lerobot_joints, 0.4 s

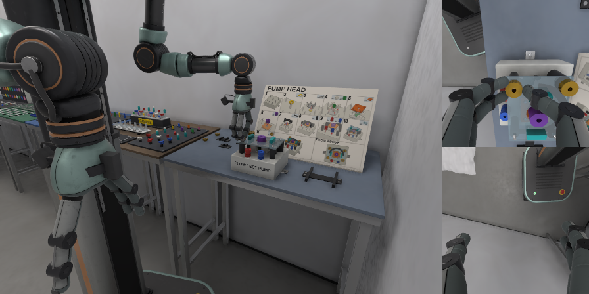R joints -44 19 125 13 -80 -79, 182 -290 137, 0 0 -100, 0 100 0, 126, tips 0 -75 146, 12 74 147, -12 74 147. L joints -21 5 111 5 -90 -109, 301 259 122, 0 0 -100, 36 93 0, 18, tips 0 18 144, 12 -17 145, -12 -17 146. Torso joints 945. Base. Camera 412 -512 374, -22 91 -35, 97 23 -2
{"right_j1.pos": -44.1, "right_j2.pos": 18.6, "right_j3.pos": 125.3, "right_j4.pos": 13.5, "right_j5.pos": -80.1, "right_j6.pos": -79.2, "right_grip.pos": 100, "right_thumb_x.pos": 0.0, "right_thumb_y.pos": -74.9, "right_thumb_z.pos": 145.6, "right_index_x.pos": 11.5, "right_index_y.pos": 73.6, "right_index_z.pos": 146.7, "right_middle_x.pos": -11.5, "right_middle_y.pos": 73.6, "right_middle_z.pos": 146.7, "left_j1.pos": -20.7, "left_j2.pos": 5.1, "left_j3.pos": 111.1, "left_j4.pos": 4.8, "left_j5.pos": -90.2, "left_j6.pos": -109.0, "left_grip.pos": 15, "left_thumb_x.pos": 0.0, "left_thumb_y.pos": 18.2, "left_thumb_z.pos": 144.0, "left_index_x.pos": 11.5, "left_index_y.pos": -17.3, "left_index_z.pos": 145.5, "left_middle_x.pos": -11.5, "left_middle_y.pos": -17.3, "left_middle_z.pos": 145.8, "t1.pos": 945.0, "forward.pos": 0.0, "left.pos": 0.0, "turn_left.pos": 0.0}

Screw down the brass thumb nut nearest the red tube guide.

{"right_j1.pos": -44.1, "right_j2.pos": 18.7, "right_j3.pos": 125.3, "right_j4.pos": 13.5, "right_j5.pos": -80.1, "right_j6.pos": -79.2, "right_grip.pos": 100, "right_thumb_x.pos": 0.0, "right_thumb_y.pos": -74.9, "right_thumb_z.pos": 145.6, "right_index_x.pos": 11.5, "right_index_y.pos": 73.6, "right_index_z.pos": 146.8, "right_middle_x.pos": -11.5, "right_middle_y.pos": 73.6, "right_middle_z.pos": 146.8, "left_j1.pos": -20.8, "left_j2.pos": 5.1, "left_j3.pos": 111.1, "left_j4.pos": 4.7, "left_j5.pos": -90.2, "left_j6.pos": -93.4, "left_grip.pos": 14, "left_thumb_x.pos": 0.0, "left_thumb_y.pos": 18.0, "left_thumb_z.pos": 143.4, "left_index_x.pos": 11.5, "left_index_y.pos": -17.0, "left_index_z.pos": 145.3, "left_middle_x.pos": -11.5, "left_middle_y.pos": -16.9, "left_middle_z.pos": 145.6, "t1.pos": 945.0, "forward.pos": 0.0, "left.pos": 0.0, "turn_left.pos": 0.0}
